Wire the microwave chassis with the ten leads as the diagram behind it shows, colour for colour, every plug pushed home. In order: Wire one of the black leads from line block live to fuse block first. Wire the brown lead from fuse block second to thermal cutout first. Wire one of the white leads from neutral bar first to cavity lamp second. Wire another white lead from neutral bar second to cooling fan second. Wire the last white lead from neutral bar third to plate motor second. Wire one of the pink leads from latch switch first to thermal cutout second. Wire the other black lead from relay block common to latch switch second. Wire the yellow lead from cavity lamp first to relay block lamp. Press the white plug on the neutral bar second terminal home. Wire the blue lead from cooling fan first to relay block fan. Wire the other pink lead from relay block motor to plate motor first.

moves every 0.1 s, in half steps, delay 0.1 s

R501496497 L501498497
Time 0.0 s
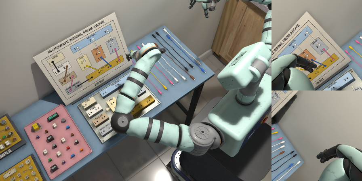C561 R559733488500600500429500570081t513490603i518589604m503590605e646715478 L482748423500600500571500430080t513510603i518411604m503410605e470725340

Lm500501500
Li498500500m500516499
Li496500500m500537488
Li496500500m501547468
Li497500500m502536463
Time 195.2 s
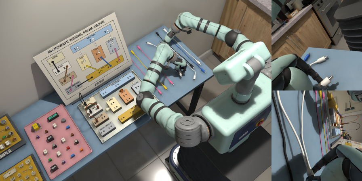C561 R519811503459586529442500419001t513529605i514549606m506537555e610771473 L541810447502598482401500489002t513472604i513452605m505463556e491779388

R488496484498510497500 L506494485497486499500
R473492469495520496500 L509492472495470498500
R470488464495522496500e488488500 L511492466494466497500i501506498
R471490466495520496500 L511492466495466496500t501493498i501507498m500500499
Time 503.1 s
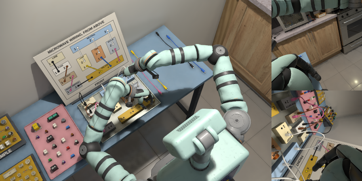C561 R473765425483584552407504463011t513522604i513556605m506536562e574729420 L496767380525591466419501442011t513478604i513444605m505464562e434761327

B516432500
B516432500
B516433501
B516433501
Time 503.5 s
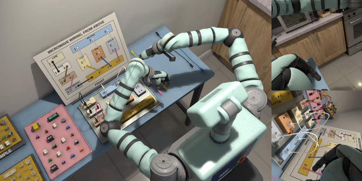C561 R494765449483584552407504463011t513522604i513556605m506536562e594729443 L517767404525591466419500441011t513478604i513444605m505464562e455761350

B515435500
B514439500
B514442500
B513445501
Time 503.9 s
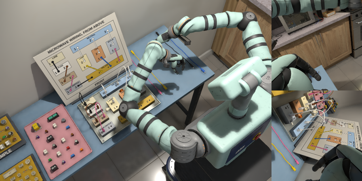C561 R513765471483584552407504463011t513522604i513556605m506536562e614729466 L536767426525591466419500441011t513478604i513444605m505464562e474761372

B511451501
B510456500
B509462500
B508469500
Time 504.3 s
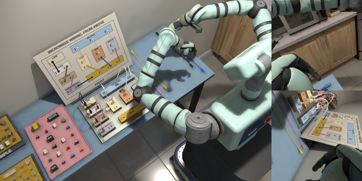C561 R528765489483584552407504463011t513522604i513556605m506536562e629729483 L551767444525591466419500441011t513478604i513444605m505464562e489761389

B506476500
L497496495500500500500 B504483500
B502490500
hold
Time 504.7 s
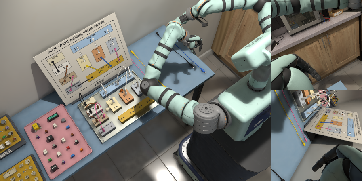C561 R535765498483584551407504463011t513522604i513556605m506536562e636729492 L559767453525591466419500441011t513478604i513444605m505464562e496761398

hold
hold
hold
hold
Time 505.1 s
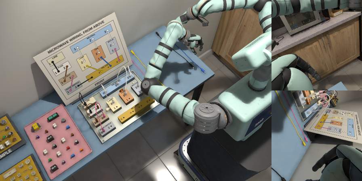C561 R536765497483584552407504463011t513522604i513556605m506536562e637729492 L559767452525591466419500441011t513478604i513444605m505464562e497761399

hold
hold
L500498496
hold
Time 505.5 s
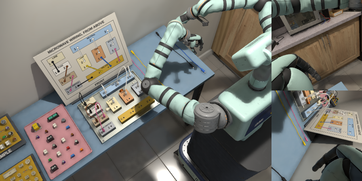C561 R536765498483584552407504463011t513522604i513556605m506536562e637729492 L559767453525591466419500441011t513478604i513444605m505464562e497761399

hold
R484532516506496503500t500499500i500501500 L499528507500502500500
R467568535511494507500 L497560520500504500500
R460582543512492509500 L495572524500504500500
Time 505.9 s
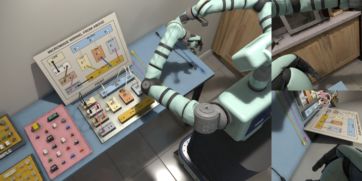C561 R534768499481583553408504462011t513522604i513556605m506536562e636731493 L559770453525591466419500442011t513478604i513444605m505464562e498763399

R460582543515492510500 L495572524500504500500
R462580542515492510500 L496570521501504502500
R463580540515492510500 L497568520501504502500
R464578539515492510500 L499568519
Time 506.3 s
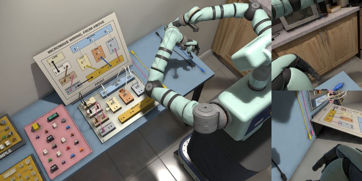C561 R525786510473576559410502457012t513521604i513557605m506536562e630745492 L558786459524590464417500445011t513478604i513444605m505464562e502771399

R466574538515492510500 L498566517503502501500e531538506
R469568534512494509500 L497560515503504501500
R473562529511494507500 L500554512
R478554526508496507500 L501548506501502502500
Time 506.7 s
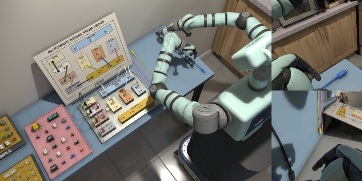C561 R517803519465568564412500452012t513521604i513557605m506536562e622757489 L557802464523590464415500447011t513478604i513444605m505464562e508779400

R482544522507498505500 L501544502
R487534514 L502536499
R493524508 L504526495
R498512501 L503514494
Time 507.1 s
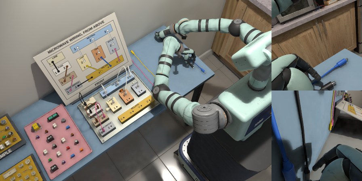C561 R512814524462564566414500450012t513521604i513557605m506536562e614764484 L557812465522591464415500448011t513478604i513444605m505464562e512783400

R501500497
R502496496500500500500
Ri500501500
Ri499501500
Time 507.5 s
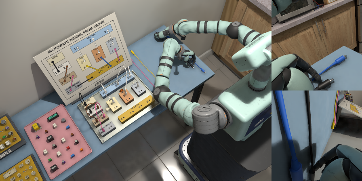C561 R512816525461564566414500450012t513521604i513556605m506536562e613765482 L558814464522591464415500448011t513478604i513444605m505464562e512785399

hold
hold
R505496493
L502496499
hold
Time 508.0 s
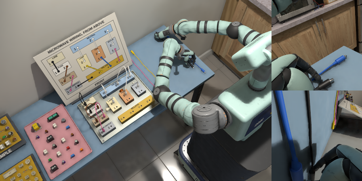C561 R512816525462564566414500450013t512521604i512557605m506536562e613765482 L558814464522591464415500448011t513478604i513444605m505464562e512784399

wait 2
Rt501500501
Rt501502500i501498500
R502494495t501505500i501496500
Rt500506500
Ri500496500
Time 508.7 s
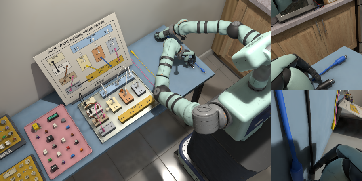C561 R512816525462564566414500450010t513523604i513555605m506536562e613765482 L558814464522591464415500448011t513478604i513444605m505464562e512784399

R503496494t500504500i500496500
Rt500505500i500496500
Rt500505500i500495500
Rt500501500i500497500
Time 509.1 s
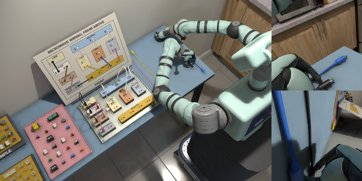C561 R512816525462564566414500450003t512528605i513551605m506536562e613765482 L558814464522591464415500448011t513478604i513444605m505464562e512784399

Rt501504498i501496498
Rt501509497i501491497m500500498
Rt502513495i502488495m500500497
hold
